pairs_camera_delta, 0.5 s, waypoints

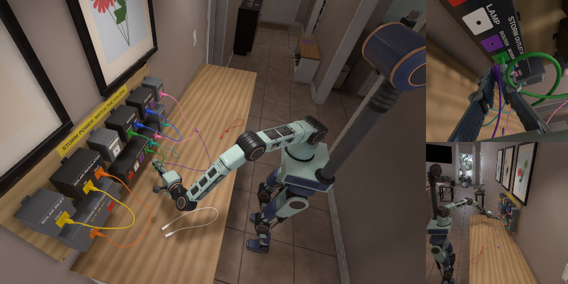R -281 106 1034, -61 -52 60, 10 -80 -59, 10. Base. Camera 992, 7 -70 -71

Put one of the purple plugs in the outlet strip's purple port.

position x=-16 y=-4 z=-3 rotation rx=+0.0 ry=-0.7 rz=-0.5 grip=-10
